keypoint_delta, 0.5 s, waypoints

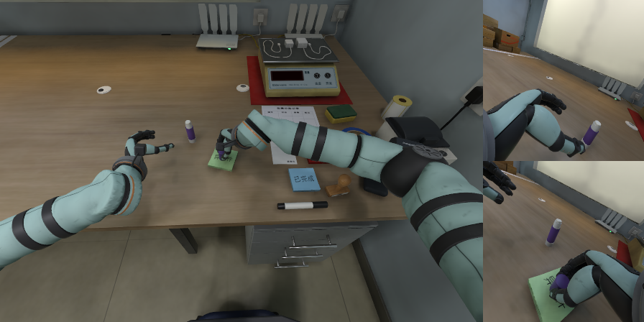R -54 468 393, -31 95 -10, -30 1 95, 18, tips 13 23 104, 18 53 105, 3 54 105. L -212 386 368, 52 41 75, 82 0 -57, 60, tips 12 -3 105, 18 -75 106, 4 -75 106. Camera 500, 1 79 61, 100 -1 0

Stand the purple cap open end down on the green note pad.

R500500500502500496499500504t500499500i500502500m500501500 L500500500504500498496500503t500500500i500500500m500500500
